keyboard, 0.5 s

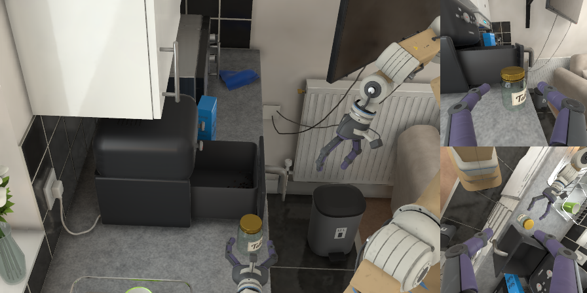R 311 931 1023, -31 94 -15, -82 -34 -47, 73, tips 0 -45 146, 0 45 146. L 111 1151 946, 7 10 99, 100 0 -7, 84, tips 0 51 146, 0 -50 147. Camera 1256, 2 65 76, 100 -2 0

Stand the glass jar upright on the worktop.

esc
